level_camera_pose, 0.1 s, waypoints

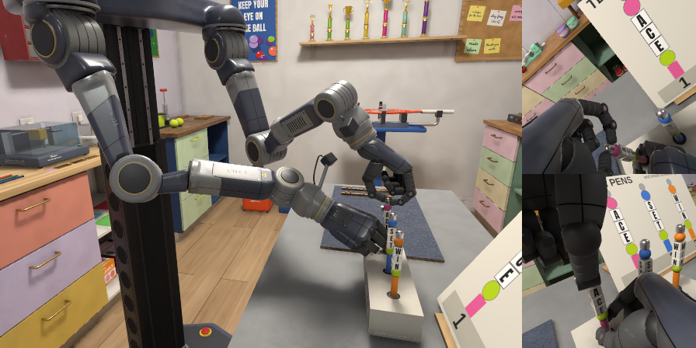R 253 335 638, 71 66 24, 42 -14 -89, 0, tips 15 35 124, 16 57 126, 7 44 64, -10 42 57, -22 42 52. L 256 255 644, 0 100 -1, -97 0 25, 0, tips 10 -37 106, 26 -55 108, 6 -45 79, -10 -41 70, -22 -39 63. Base. Camera 412, 0 28 96, 100 2 0
R563584409571566524542486411000t500500500i500500500m500500500r500500500l500500500 L564564411500600499403500525000t500500500i500500500m500500500r500500500l500500500 B500500500

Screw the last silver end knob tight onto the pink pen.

Rt501508498i501491497r501499500l501499500 Lt497502500i502498500
